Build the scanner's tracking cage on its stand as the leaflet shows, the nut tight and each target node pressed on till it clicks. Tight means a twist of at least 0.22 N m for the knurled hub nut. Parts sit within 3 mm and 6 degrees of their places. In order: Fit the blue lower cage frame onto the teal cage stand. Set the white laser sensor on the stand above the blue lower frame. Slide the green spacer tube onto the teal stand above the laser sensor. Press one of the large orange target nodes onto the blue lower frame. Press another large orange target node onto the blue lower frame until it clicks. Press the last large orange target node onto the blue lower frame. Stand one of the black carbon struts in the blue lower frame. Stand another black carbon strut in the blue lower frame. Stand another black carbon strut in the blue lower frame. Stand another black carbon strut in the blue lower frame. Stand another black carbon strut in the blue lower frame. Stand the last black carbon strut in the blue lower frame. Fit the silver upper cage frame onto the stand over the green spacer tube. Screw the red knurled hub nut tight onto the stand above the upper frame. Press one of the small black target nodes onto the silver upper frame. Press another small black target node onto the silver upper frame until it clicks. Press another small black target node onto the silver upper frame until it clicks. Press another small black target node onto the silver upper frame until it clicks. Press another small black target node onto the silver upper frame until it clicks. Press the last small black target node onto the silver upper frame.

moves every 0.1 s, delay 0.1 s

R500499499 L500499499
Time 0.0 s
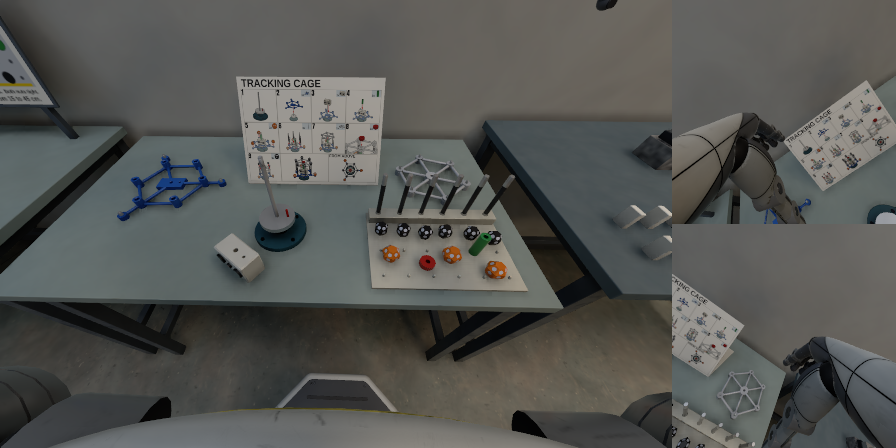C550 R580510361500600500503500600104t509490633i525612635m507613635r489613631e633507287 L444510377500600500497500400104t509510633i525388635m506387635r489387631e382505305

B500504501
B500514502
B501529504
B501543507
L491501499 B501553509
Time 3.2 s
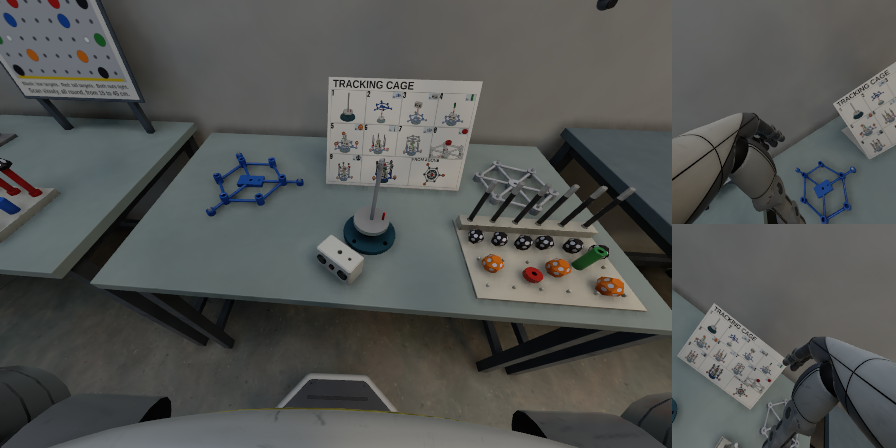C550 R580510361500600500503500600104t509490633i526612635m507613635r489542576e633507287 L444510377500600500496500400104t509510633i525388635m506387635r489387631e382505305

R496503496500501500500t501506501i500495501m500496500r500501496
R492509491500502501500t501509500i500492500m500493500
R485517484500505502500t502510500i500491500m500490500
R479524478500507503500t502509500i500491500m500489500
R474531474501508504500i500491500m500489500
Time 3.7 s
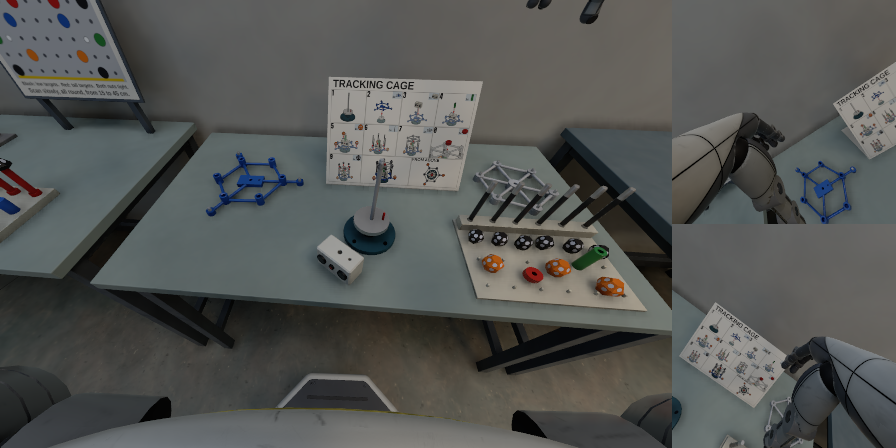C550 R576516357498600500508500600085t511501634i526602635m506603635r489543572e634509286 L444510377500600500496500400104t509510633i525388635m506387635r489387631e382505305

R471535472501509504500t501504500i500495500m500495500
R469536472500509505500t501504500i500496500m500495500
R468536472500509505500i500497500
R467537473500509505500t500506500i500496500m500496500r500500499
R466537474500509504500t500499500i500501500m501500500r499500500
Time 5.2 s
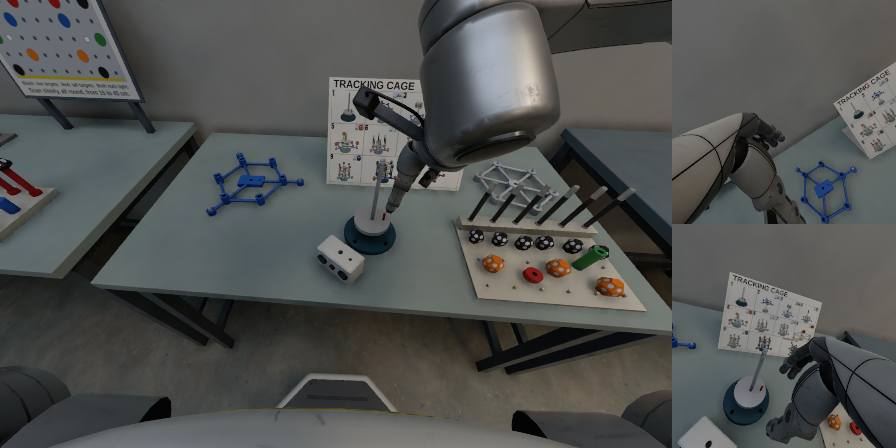C550 R526569326480597512553500585068t512509634i526593636m507593635r490543571e603506314 L444510377500600500497500400104t509510633i525388635m506387635r489387631e383505305

R474525493502506502500e455492519
R470531492502507503500e446503523
R469535492502507503500e442505521
R472536493502506503500e445510518
R478536494501505502500e453516515
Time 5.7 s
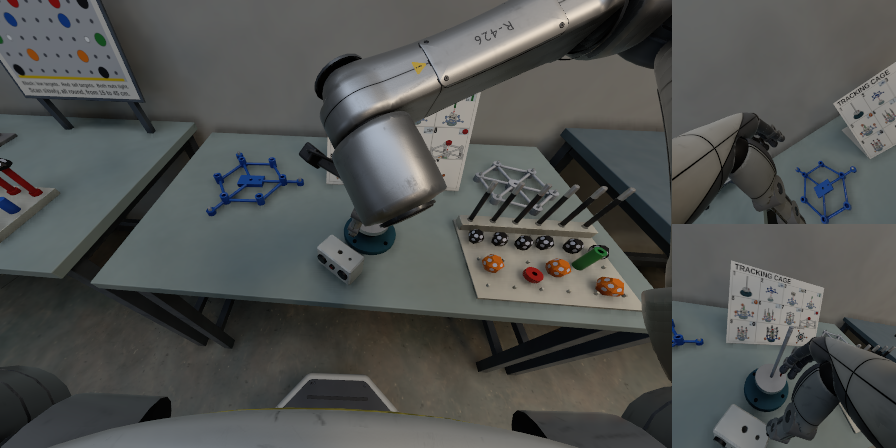C550 R512585323478596518562500578068t512509634i526593636m507593635r490543571e575506325 L444510377500600500496500400104t509510633i525388635m506387635r489387631e383505305

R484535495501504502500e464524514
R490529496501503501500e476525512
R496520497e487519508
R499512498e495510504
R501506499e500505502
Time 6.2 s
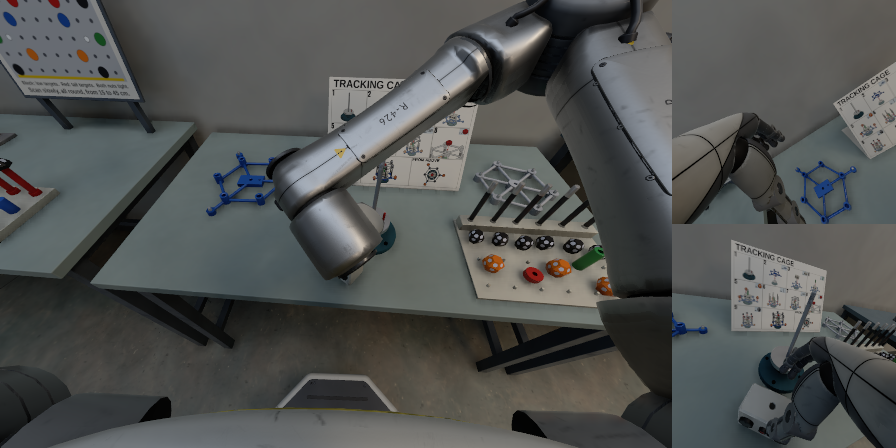C550 R505600322477595521567500575068t512509634i526593636m507593635r490543571e563516330 L444510377500600500496500400104t509510633i525388635m506387635r489387631e383505305

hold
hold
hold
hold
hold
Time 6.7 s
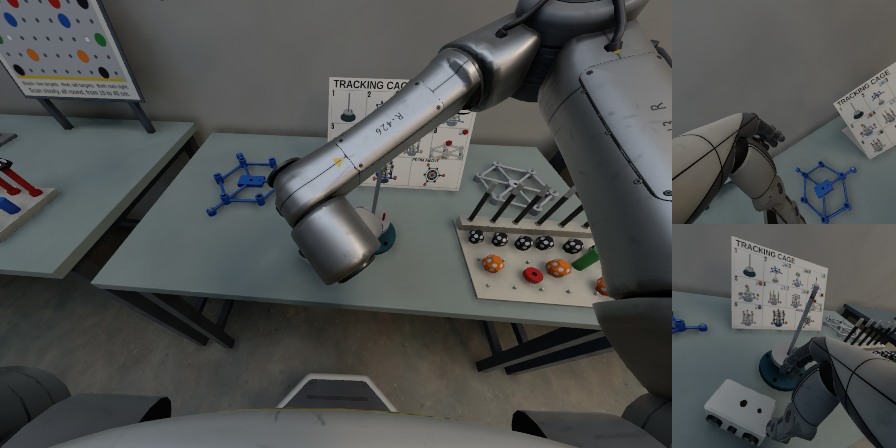C550 R505601322477595521566500575068t512509634i526593636m507593635r490543571e563516330 L444510377500600500496500400104t509510633i525388635m506387635r489387631e383505305

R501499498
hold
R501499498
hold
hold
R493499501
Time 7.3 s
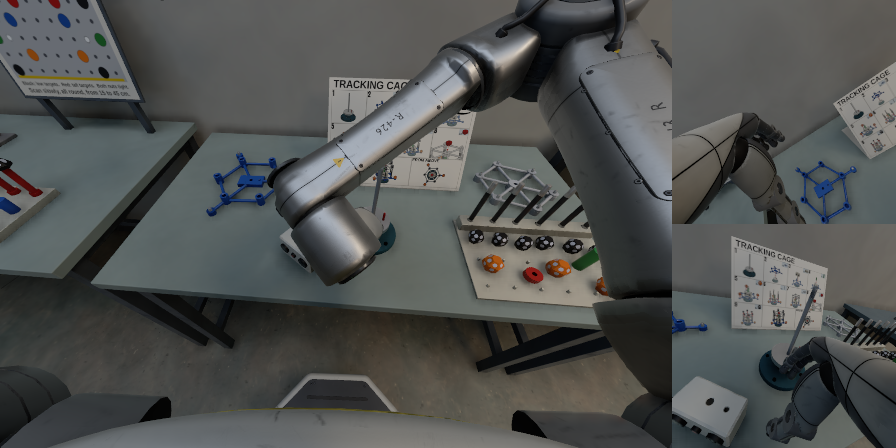C550 R505601322477595521566500575068t512509634i526593636m507593635r490543571e563516330 L444510377500600500496500400104t509510633i525388635m506387635r489387631e383505305

R484499505
R472499509
R464499512
R462499512
R466499511
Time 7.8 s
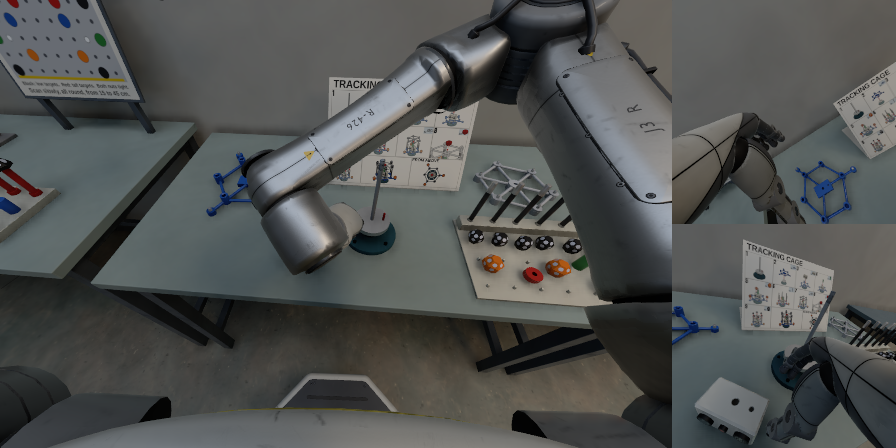C550 R493601326478595520567500575068t512509634i526593636m507593635r490543571e552517330 L444510377500600500496500400104t509510633i525388635m506387635r489387631e383505305

R476499508501499501500
R485499505
R493499502
R497499500
hold
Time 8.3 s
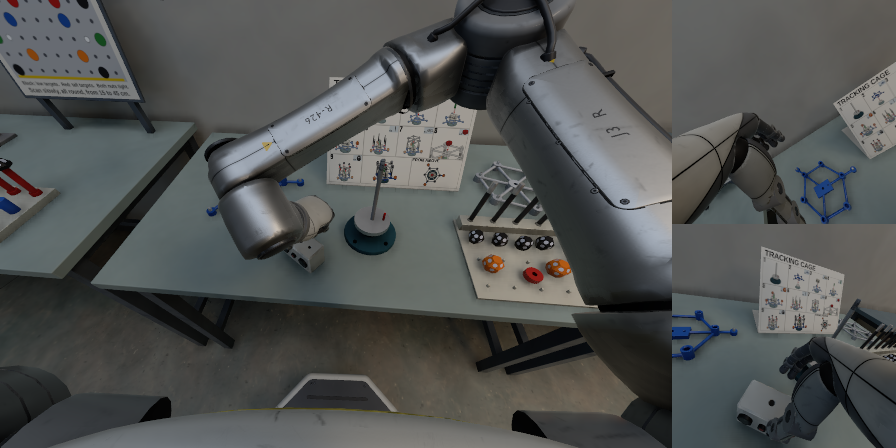C550 R483601330477595521566500575068t512509634i526593636m507593635r490543571e546518330 L445510377500600500496500400104t509510633i525388635m506387635r489387631e383505305

hold
hold
R501506500
R501513500
R501519499499500501500
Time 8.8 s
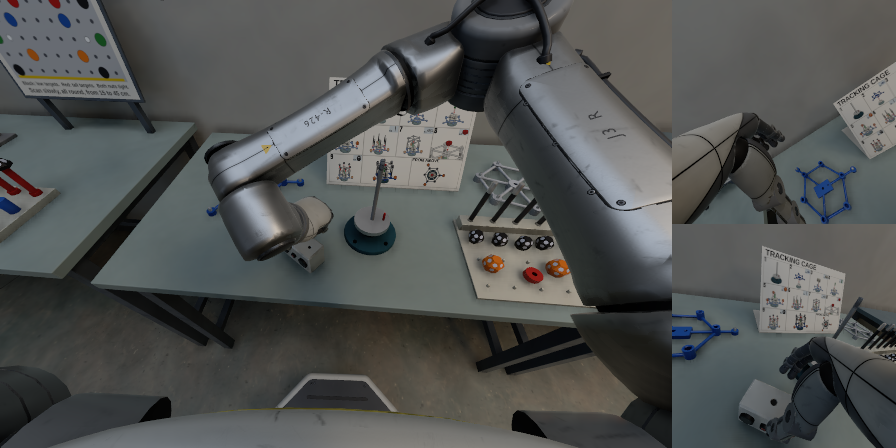C550 R482604330477595521566500575068t512509634i526593636m507593635r490543571e546520330 L445510377500600500496500400104t509510633i525388635m506387635r489387631e383505305

R501520499
R501517499
R501511499
R501506499
hold
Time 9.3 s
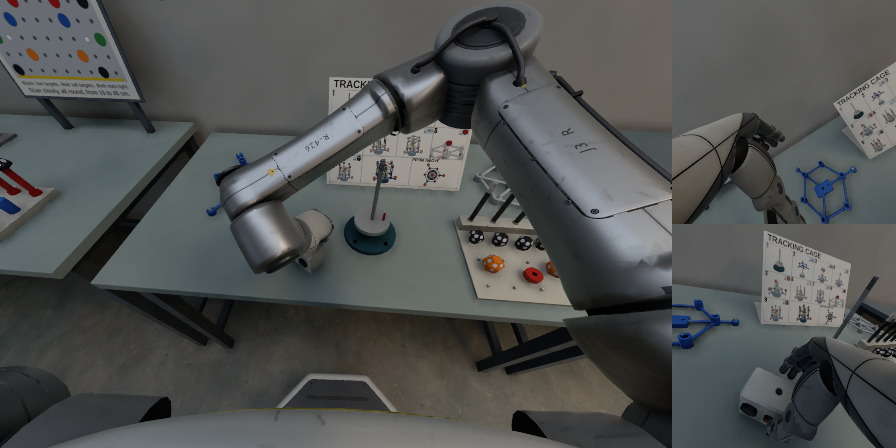C550 R483611330476595520566501575068t512509634i526593636m507593635r490543571e545526331 L445510377500600500496500400104t509510633i525388635m506387635r489387631e383505305

R501500499
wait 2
Rt500503500i500497500m500496500
Rt501504500i500496500m500495500
Rt501504500i500495500m500495500
Rt501504500i500495500m500495500
Rt501504500i500495500m500495500
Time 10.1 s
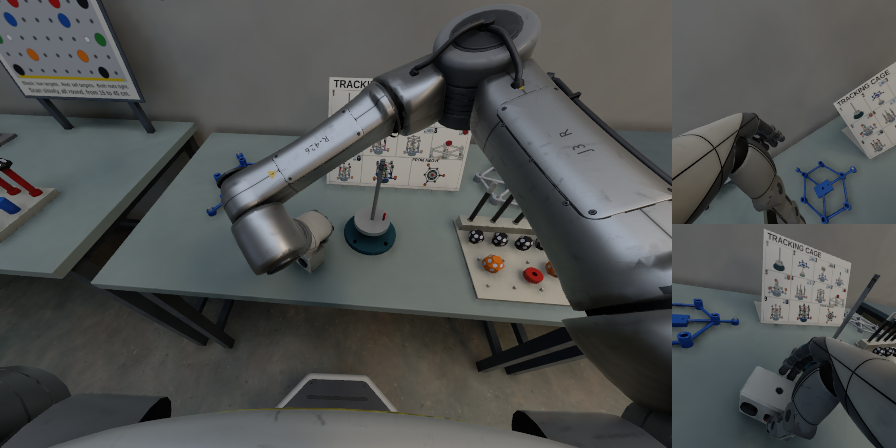C550 R483612330476595520566501575059t512513634i526588636m507587635r490543571e545526331 L445510377500600500496500400104t509510633i525388635m506387635r489387631e383505305

Rt501504500i500495500m500495500
Rt501504500i500495500m500495500
Rt501504500i500495500m500495500
Rt500501500i500499500m500499500
Rt501517497i499492498m499492497r500500498
Rt503535491i498483496m499484494r500500497
Rt505546484i498477494m499478492r500500497
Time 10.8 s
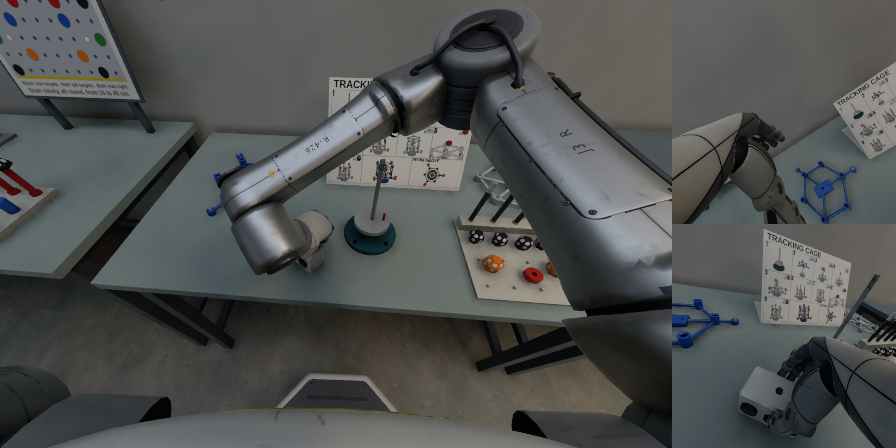C550 R483612330476595520566501575047t513518634i525581635m507581635r490543570e545526331 L444510377500600500496500400104t509510633i525388635m506387635r489387631e383505305

R501495499t505545484r500500497
R501486499t505546484i498475494m499476492r500500497
R504474499500499500500t505545484r500500497
R510461498501498500500t505545484r500500497
R521454495500496500500t505546483r500501497
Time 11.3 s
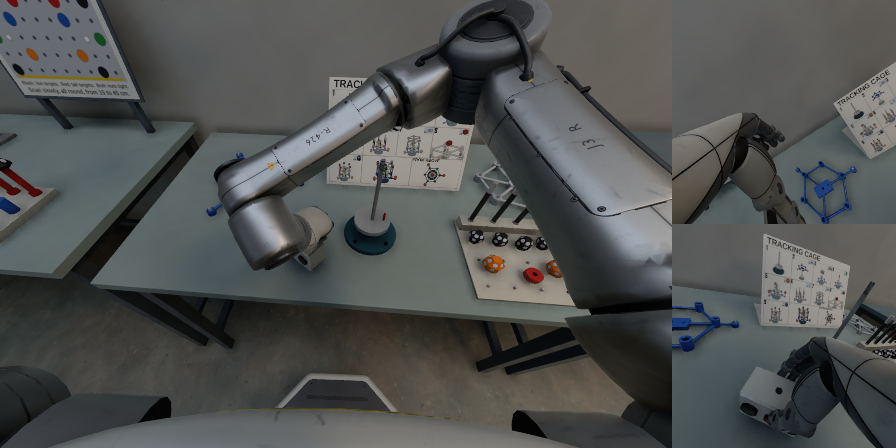C550 R483605330476595519565501576045t513519634i526580636m507580635r490543565e549519330 L445510377500600500496500400104t509510633i525388635m506387635r489387631e383505305

R533455494500494500500t505547483r500501497
R543462494500492500500t505547483
R549469493500491500500t505546483r499501498
R552475493500491500500t505546483
R554479492500491500500t505546483r500502499
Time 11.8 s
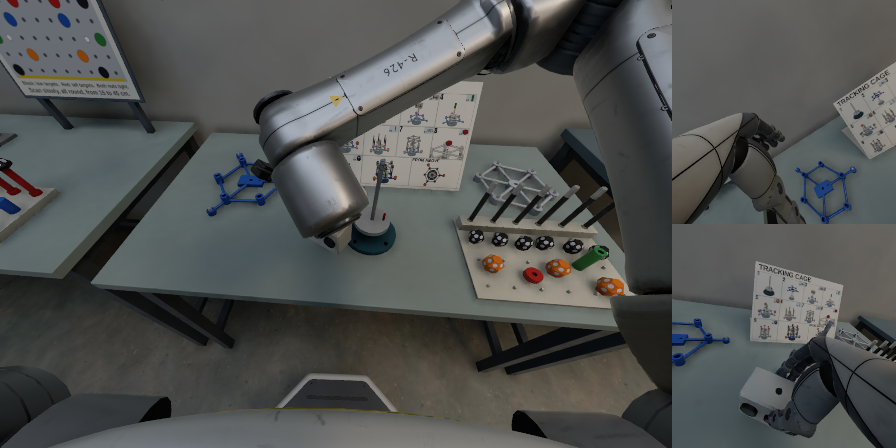C550 R502586327473595517555501584045t513519634i526580636m507580635r489545561e577505324 L445510377500600500496500400104t509510633i525388635m506387635r489387631e383505305

R556482492500490499500t505546483
R556484491500490499500t504546483
R547487493500491500500t504546483e571499457
R531492495500494500500t504546483e547500467
R518494497500497500500t504546483e528501478
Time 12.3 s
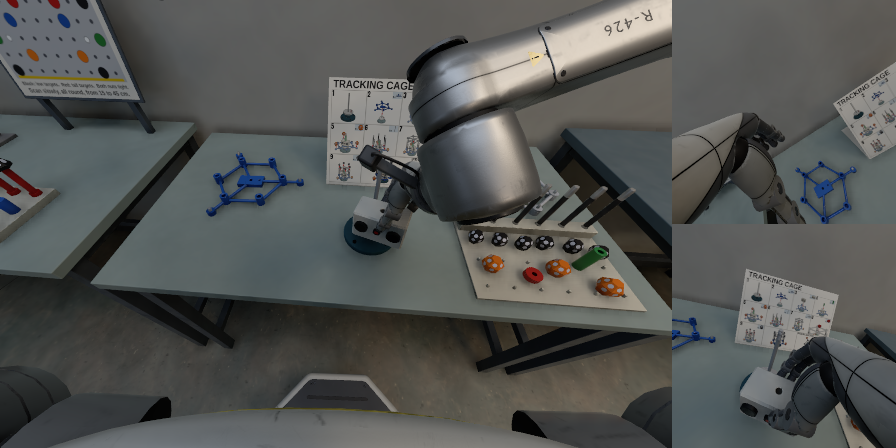C550 R528579324471595512540500592045t513519634i526580636m507580635r489547561e612502306 L444510377500600500496500400104t509510633i525388635m506387635r489387631e382505305

R512495497500498500500t504546483e521502483
R510495497500497500500t504546483e522518490
R510495497500497500500t504546483e528552503
R513495498500497500500t504546483e528584511
R514496499500497500500t504546483e519602515
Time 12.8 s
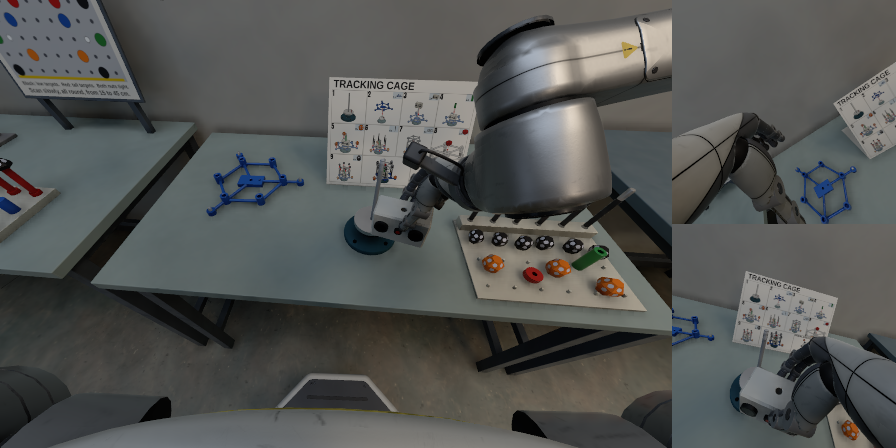C550 R534576322471595511535500594045t513519634i526580636m507580635r489547561e626520304 L444510377500600500496500400104t509510633i525388635m506387635r489387631e383505305

R517496498t504546483e509611513
R522496496500498501500t504546483e502609503
R527495495500497501500t504546483e512577485
R529494495500496500500t504546483e527529467
R532492494500494499500t504546483e546492445
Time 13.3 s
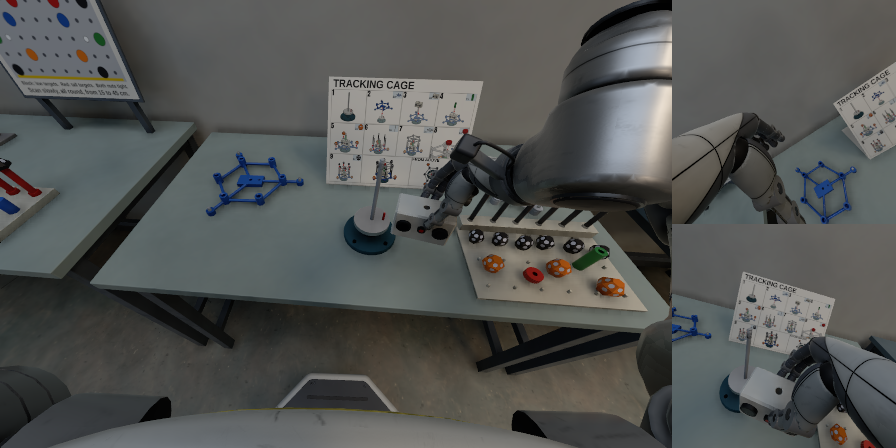C550 R545574321470595509530501595045t513519634i526580636m507580635r489547561e633560300 L444510377500600500496500400104t509510633i525388635m506387635r489387631e382505304

R540491493500492500500t504546483e556479418
R548491492500491500500t504546483e552484403
R548493493500491500500t504546483e538503410
R544498494501492501500t504546483e520523429 Le502500502
R538507495500493501500t504546483e509537447
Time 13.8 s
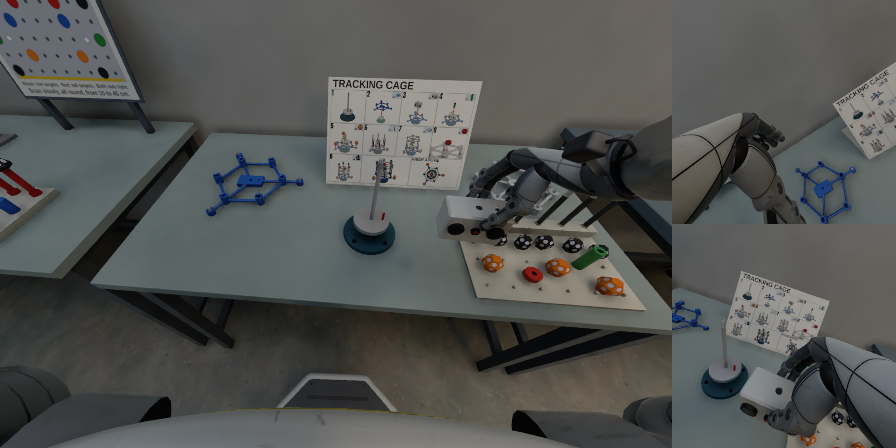C550 R567572318470595504515501599045t513519634i526580636m507580635r489547561e653560258 L444510377500600500496500400104t509510633i525388635m506387635r489387631e382506305

R530515495500495500500t504546483e503539461
R518515497500497500500t504546483m500477492
R507513498t504546483
R501507499t503546483
R499503499t503546483
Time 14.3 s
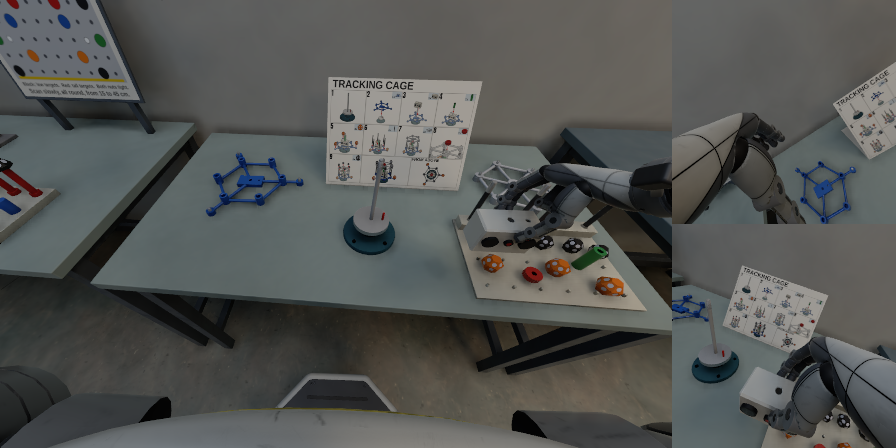C550 R578578317468595502508501600045t513519634i526580636m508581635r489547561e654572246 L444510377500600500496500400104t509510633i525388635m506387635r489387631e382505305

Rt504546483
Rt504546483
Rt504546483
Rt504546483
Rt504546483
Rt504546483
R499498499t504546483
R498498499t504546483
Rt504546483
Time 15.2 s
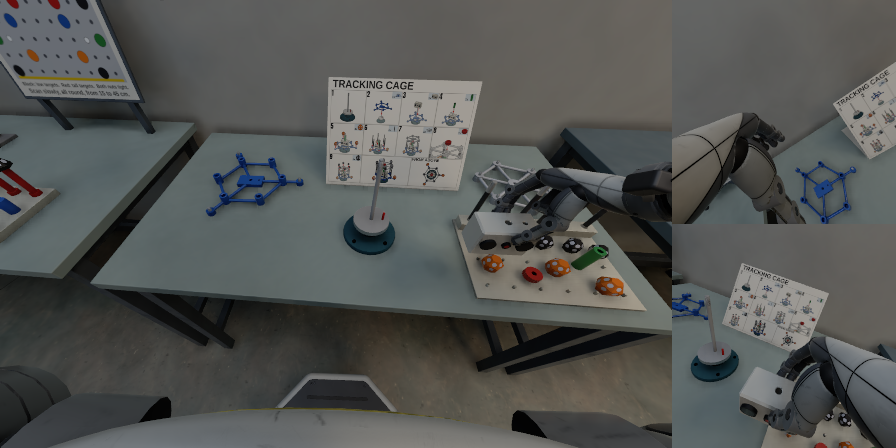C550 R578579317469595502509501600045t513519634i527580636m508581635r489547561e654572246 L444510377500600500496500400104t509510633i525388635m506387635r489387631e382505305

Rt504546483
Rt504546483
Rt504546483
Rt504546483 Li499500500m500502500
Rt504546483 Li497500500m499521498r499511501
Rt504546483 Li494500500m498547484r499545493
Rt504546483 Li493500500m500557458r500563468
Rt504546483 Lm501540454r501552444
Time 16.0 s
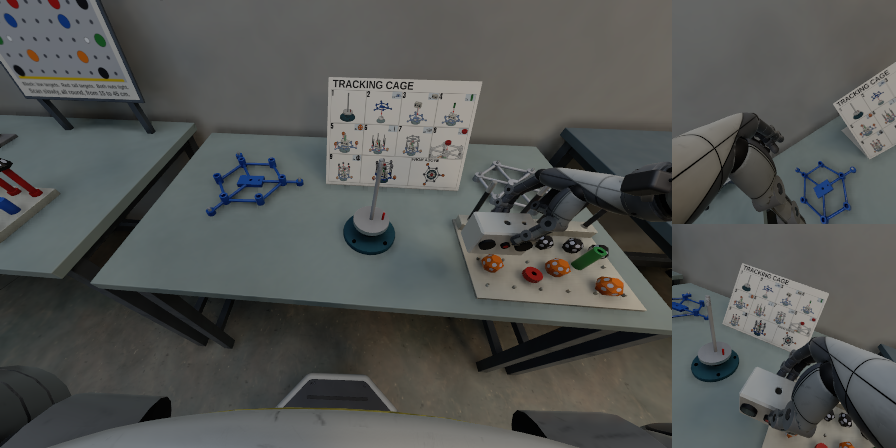C550 R578579317469595502509501600045t513519634i527580636m508581635r489547561e654572246 L444510377500600500496500400087t509510633i520388635m505425625r487420629e382505305

Rt504546483 Lm502516468r502523451
Rt504546483
Rt505546483 Lm500501493r500500492
Rt505546483 Lt500498501i499501500
Rt505546483 L498505500500500499500t501494501i500504501m500500497
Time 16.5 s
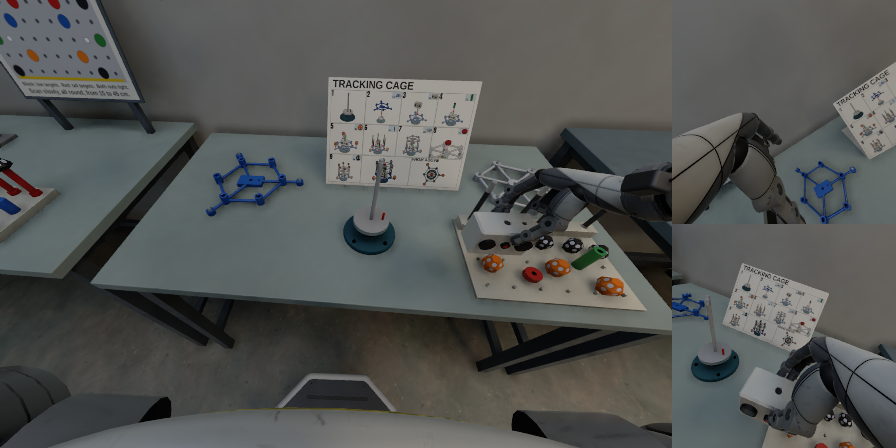C550 R578579317469595502509501600045t513519634i527580636m508581635r489547561e654572246 L444510377500600500496500400073t509510633i517389635m506453582r489457572e382505305

Rt505546483 L497513502500500498500t502491501i500507501
Rt505546483 L494525506500500497500t502490500i500507499
Rt505546483 L492538509500500496500i500504499
Rt505546483 L491547512500500494500i500503498
Rt505546483 L491552513500500493500t501498499i500504499
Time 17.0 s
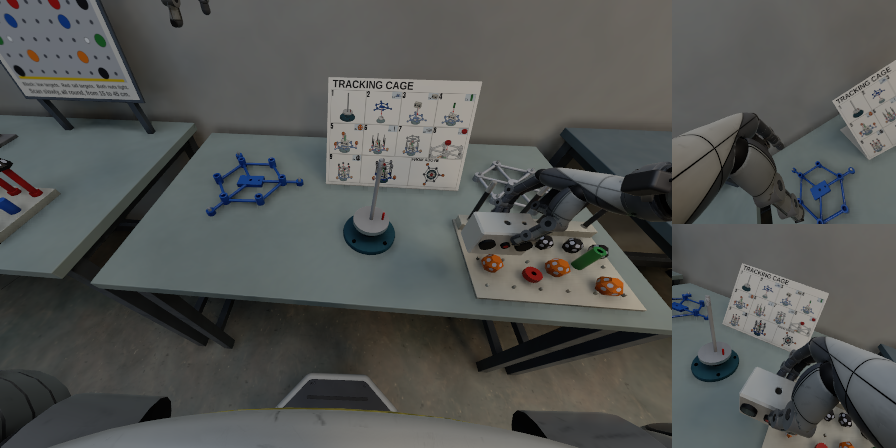C550 R578579317469595502509501600045t513519634i527580636m508581635r489547561e654572246 L443522380504600499496500400054t511497634i517401636m507453580r489457572e376514304

Rt505546483 L490554513500500493500t501495500i500507500
Rt505546483 L490555513500500493500t502491500i500509500
Rt505546483 L491555514500500493500t502490500i500505500e487528495
Rt505546483 L491555514500500493500t501496500i500504500e489525495
Rt505546483 L491555513501500493500t501496500i500503500
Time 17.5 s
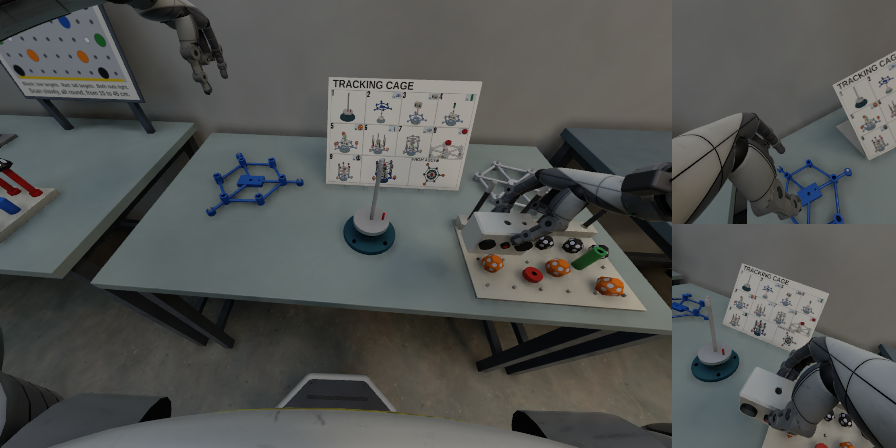C550 R578579317469595502509501600045t513519634i527580636m508581635r489547561e654572246 L439551388516599499496499400040t512488634i517411636m507453580r489457572e369528301

Rt505546483 L491554513501500493500t500496500i500506500m500500499r500500499
Rt505546483 L491554513500500494500t501483498i501517498m500500497r500500497
Rt505546483 L491553513500500494500t500501500i500499500m500501500r501500500
Rt505546483 L492552512501499494500t499504500m500500501r500500501
Rt505546483 L493550511501499494500t499507501
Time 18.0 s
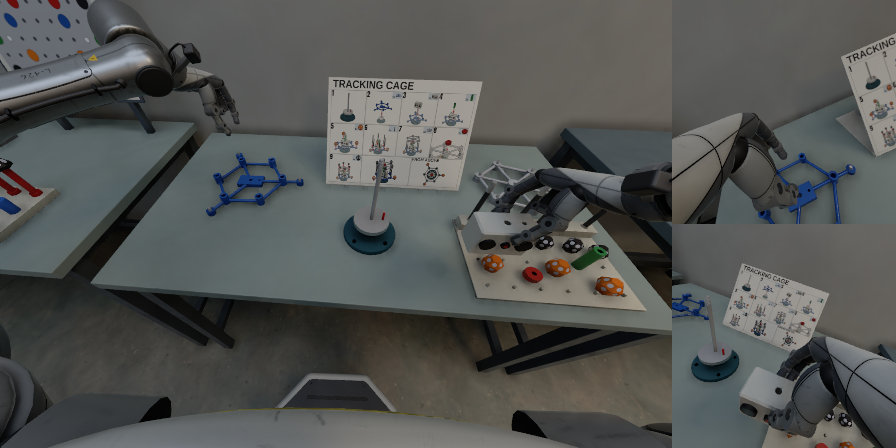C550 R578579317469595502509501600045t513519634i527580636m508581635r489547561e654572246 L435579395527596498496499400028t513481634i517419635m507453579r489457570e365543300

Rt505546483 L493548510501500495500e500524501
Rt505546483 L494546509501500496500
Rt506546483 L495543507501500497500
Rt506546483 L496541505500500497500
Rt506546483 L498533503
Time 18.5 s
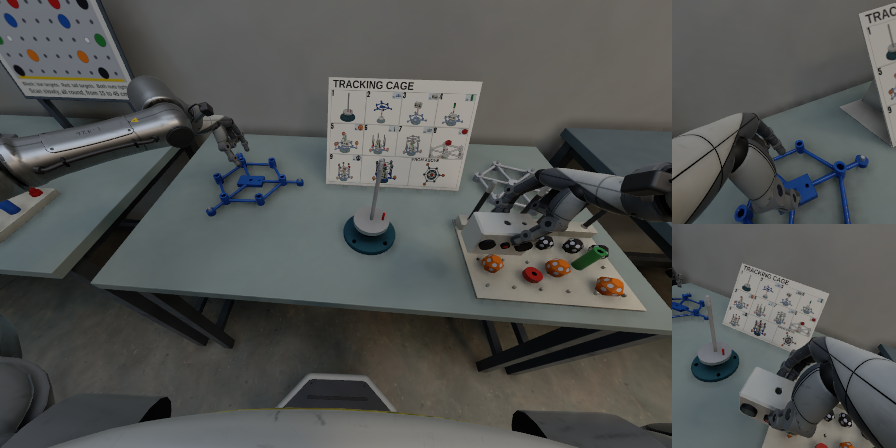C550 R578579317469595502509501600045t513519634i527580636m508581635r489547561e654572246 L433603400534594498496500400035t513485634i517413636m507453580r489457571e366555300

Rt506546483 L498523501
Rt506546483 L500513500
Rt506546483 L499506499
Rt506546483 L499502499
Rt506546483
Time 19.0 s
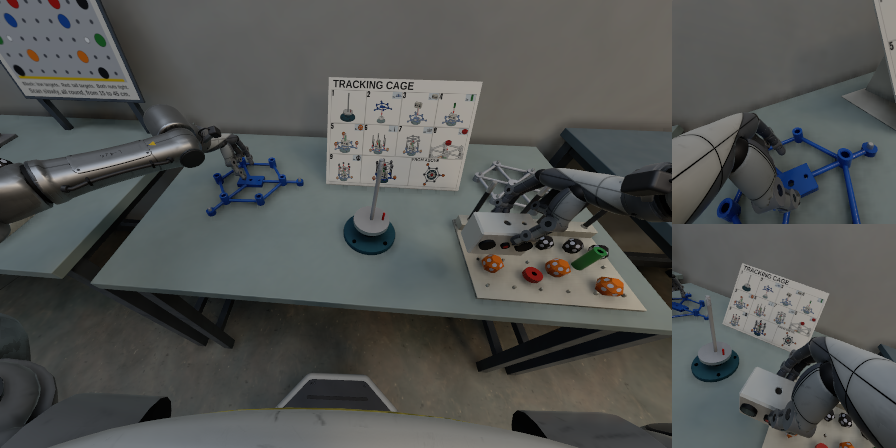C550 R578579317469595502509501600045t513519634i527580636m508581635r489547561e654572246 L432613401535593498496500400035t513485634i517413636m507453580r489457571e366559300

Rt506546483 L500499499
Rt506546483
Rt506546483
Rt506546483
Rt506546483
Rt506546483 L499498498
Rt506546483
Rt506546483
Rt506546483
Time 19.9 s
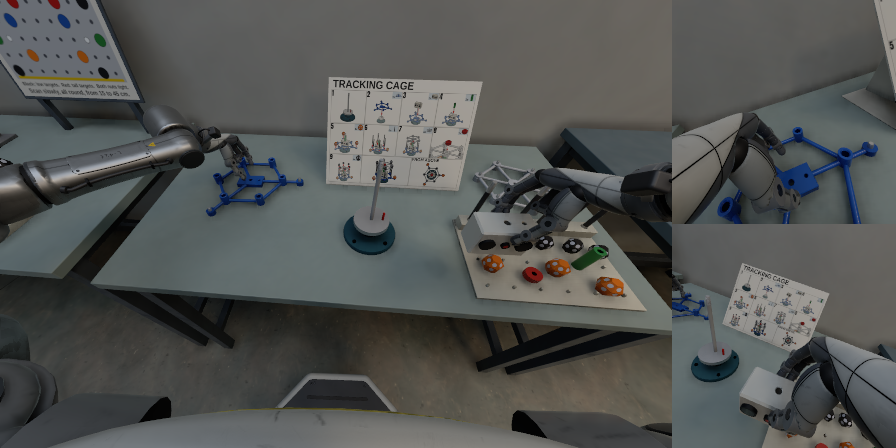C550 R578579317469595502509501600045t513519634i527580636m508581635r489547561e654572246 L432613401535594498496500400035t513485634i517413636m507453580r489457571e366559300

Rt506546483
Rt506546483 L500500499
Rt507546483 L500506498500499499500
Rt507546483 L499513498
Rt507546483 L499519498
Rt507546483 L500520499
Rt507546483 L500516499
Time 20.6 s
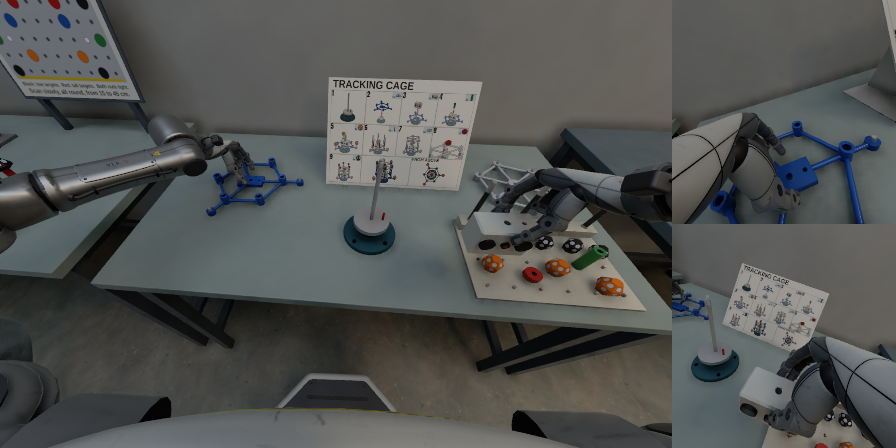C550 R578579317469595502509501600045t513519634i527580636m508581635r489547561e654572246 L432620401536593498497500400035t513485634i517413636m507453580r489457571e367563300

Rt507546483 L500510499
Rt507546483 L499504499
Rt507546483 L500502499
Rt507546483
Rt507546483 L500500499
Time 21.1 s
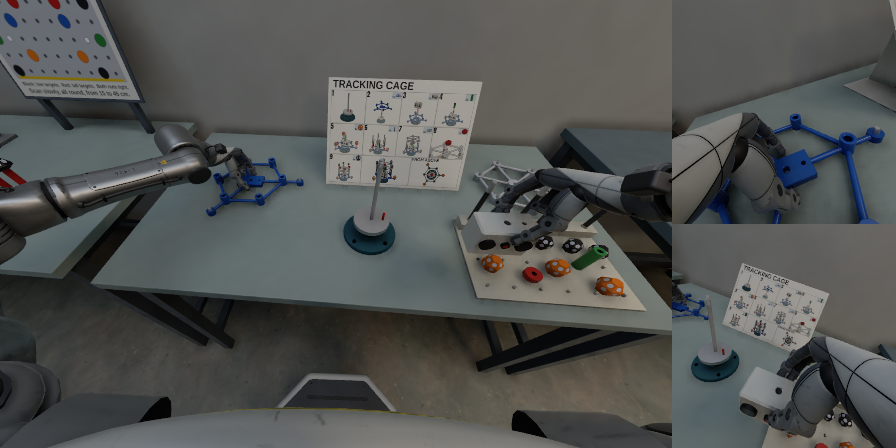C550 R578579317469595502509501600045t513519634i527580636m508581635r489547561e654572246 L432623401536593499497500400035t513485634i517413636m507453580r489457571e367565300

Rt507546483
Rt507546483
Rt507546483 Lt501498500i500502500
Rt507546483 Lt501495500i500505500
Rt507546483
Rt507546483m498477492 Li500505500
Rt507546483 Lt501497500i500505500
Rt507546483 Lt501497500i500505500
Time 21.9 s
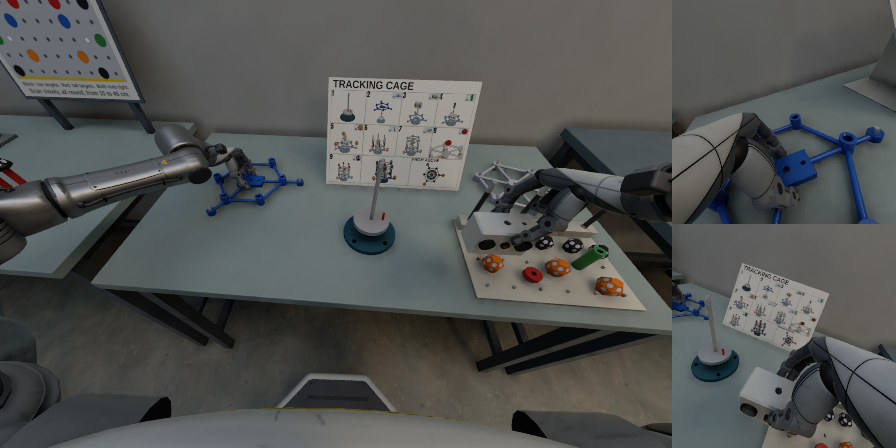C550 R578579317469595502509501600045t513519634i526580636m508581635r489547561e654572246 L432623401536593498497500400028t513481634i517420636m507453580r489457571e367565300

Rt507546483 Lt501496500i500505500
Rt507546483 Lt501496500i499500500
Rt507546483 Lt500499500i500502500
Rt507546483 Lt501482496i502520495m500500498r500500498
Rt508546483 Lt503466489i505536487m500500496r500500497
Rt508546483 Lt505455482i507545479r500500497
Rt508546483 L499497499t504460485i507541483m500500497r500500497
Rt508546483 L499490499t503468490i505533488m500500497r500500497e500493502
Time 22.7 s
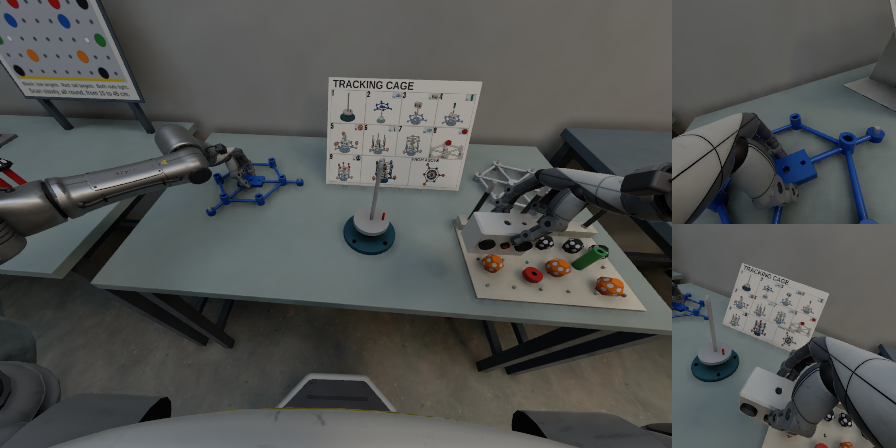C550 R578579317469595502509501600045t513519634i526580636m508581635r489547561e654572246 L432623401536593498497500400022t514476634i516423635m507453576r489457568e367565300

Rt508546483 L500481499t501477494i503526492m500500497r500500497e499487502
Rt508546483 L502466498t501476493i504526492m500500497r500499497
Rt508546483 L504455496t502470491i505530490m500500497r500499497
Rt508546483 L510447493t503466489i506534488m500500497r500499497
Rt508546483 L517445489t503462487i507538485m500500497r500499497
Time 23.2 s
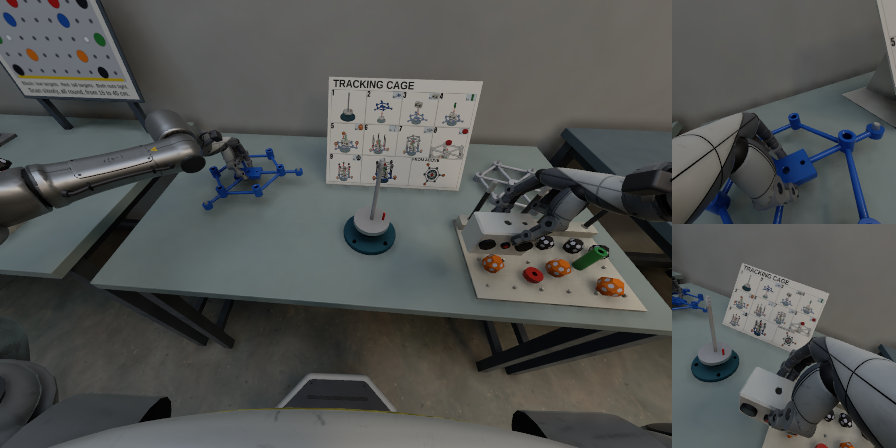C550 R578579317469595502509501600045t513519634i526580636m508581635r489547561e654572246 L433609400536593499497500400023t514477634i515423635m507453571r489456563e366556299

Rt508546483 L525448485t504458484i508542482m500499497
Rt508546483 L531453482500501500500t504456482i507543480r500499499
Rt508546483 L537459478t504456482r500498499
Rt508546483 L541464476t504457483e508487511
Rt508546483 L543469475500501500500t504457483e510488513
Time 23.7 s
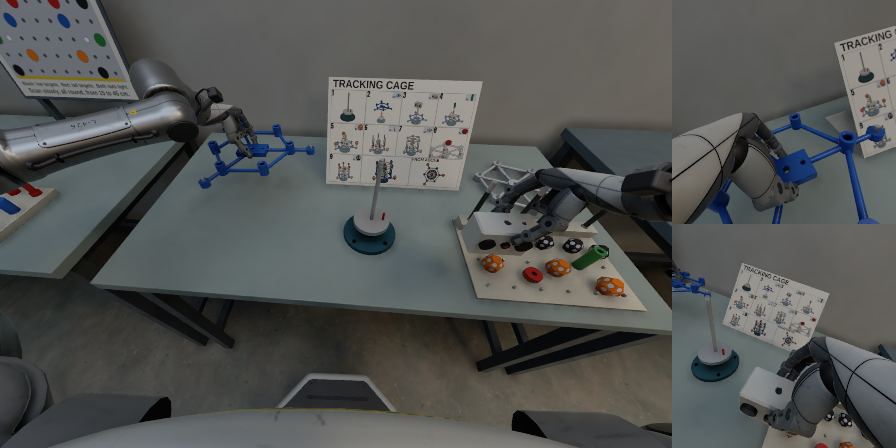C550 R578579317469595502509501600045t513519634i526580636m508581635r489547561e654572246 L448586391536593499496500400022t514476634i517423635m507452568r489454560e367547302

Rt508546483 L545473474t504457483e513490516
Rt508546483 L546475473t504457483e515492518
Rt508546483 L546475473500502499500t504457483e519492520
Rt508546483 L546476473t504457483e523491522
Rt508546483 L546476473t504457483
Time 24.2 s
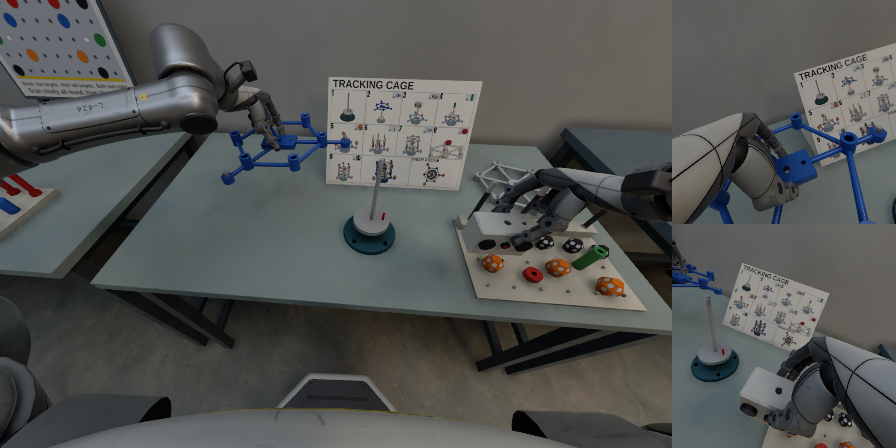C550 R578579317469595502509501600045t513519634i526580636m508581635r489547561e654572246 L472574378536593499495501400022t514476634i517423635m507452568r489453560e375543311

Rt508546483 L545476472499501500500t504457483
Rt508546483 L545475472t504457483
Rt508546483 L545475473t504457483
Rt508546483 L545476473500501500500t504457483
Rt508546483 L544478473t504457483
